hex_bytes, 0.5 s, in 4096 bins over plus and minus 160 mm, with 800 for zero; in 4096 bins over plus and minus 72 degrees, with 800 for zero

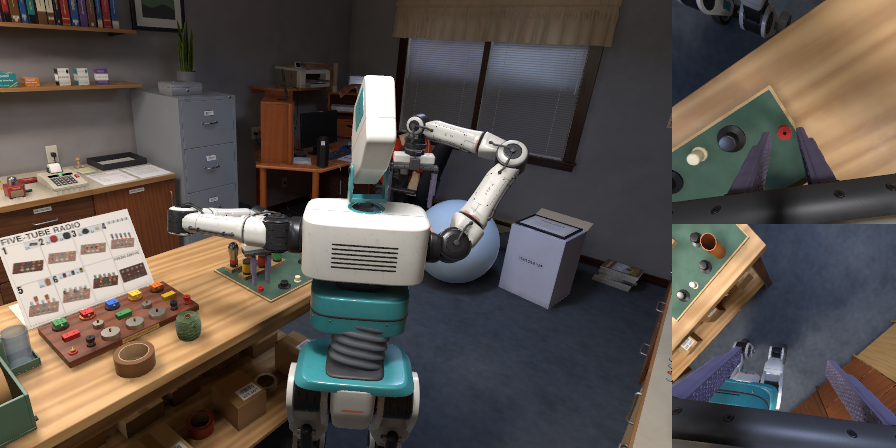R 268 478 1415, 0 100 0, 100 0 -5, 128. L -236 829 1463, 0 100 0, -90 0 -44, 39. Base. Camera 884, 2 37 93, 100 -5 0

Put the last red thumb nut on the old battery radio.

8008008008008008000007F780897C800800800B2A800800800
